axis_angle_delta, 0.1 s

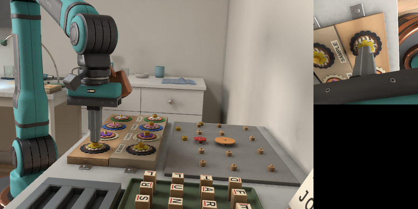R 488 -268 48, 1 0 -100, -97 -25 -1, 0. Camera 847 -838 264, -34 92 -21, 93 36 3

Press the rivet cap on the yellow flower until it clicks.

position: 0.1 0.1 0.9; rotation: 0.39 0.82 0.42 0.6; gripper: 0.0
